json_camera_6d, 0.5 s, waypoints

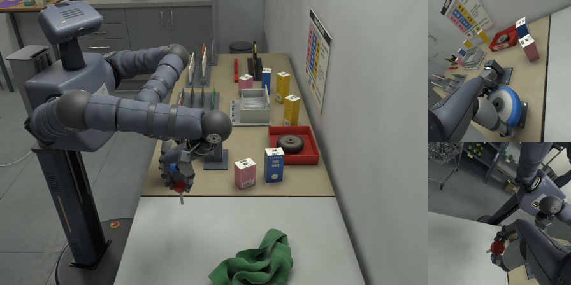R -88 109 962, 4 83 55, -87 -24 42, 25, tips 15 25 124, 24 65 126, 7 66 125, -10 43 56, -22 42 51. L -125 52 1220, 3 83 55, -75 38 -54, 95, tips 15 10 124, 21 -100 125, 4 -101 125, -13 -97 122, -28 -95 107. Base. Camera 801, -3 -83 -55
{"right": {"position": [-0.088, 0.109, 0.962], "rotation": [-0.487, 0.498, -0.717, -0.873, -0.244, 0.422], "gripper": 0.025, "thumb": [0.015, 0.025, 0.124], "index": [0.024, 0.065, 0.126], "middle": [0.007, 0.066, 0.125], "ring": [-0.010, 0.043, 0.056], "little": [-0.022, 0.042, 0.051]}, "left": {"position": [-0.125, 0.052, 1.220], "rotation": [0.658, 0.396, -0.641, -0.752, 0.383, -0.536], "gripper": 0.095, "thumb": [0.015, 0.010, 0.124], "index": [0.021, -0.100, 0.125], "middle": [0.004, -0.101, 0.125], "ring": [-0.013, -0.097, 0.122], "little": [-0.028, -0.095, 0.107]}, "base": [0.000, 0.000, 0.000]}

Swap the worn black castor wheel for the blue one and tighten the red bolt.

{"right": {"position": [-0.089, 0.109, 0.963], "rotation": [-0.487, 0.498, -0.718, -0.873, -0.244, 0.423], "gripper": 0.011, "thumb": [0.018, 0.047, 0.117], "index": [0.022, 0.051, 0.122], "middle": [0.006, 0.057, 0.121], "ring": [-0.010, 0.043, 0.056], "little": [-0.021, 0.042, 0.051]}, "left": {"position": [-0.140, -0.004, 1.255], "rotation": [0.658, 0.395, -0.641, -0.752, 0.384, -0.535], "gripper": 0.080, "thumb": [0.016, -0.013, 0.128], "index": [0.020, -0.086, 0.127], "middle": [0.004, -0.095, 0.126], "ring": [-0.012, -0.094, 0.122], "little": [-0.028, -0.095, 0.107]}, "base": [0.000, 0.000, 0.000]}
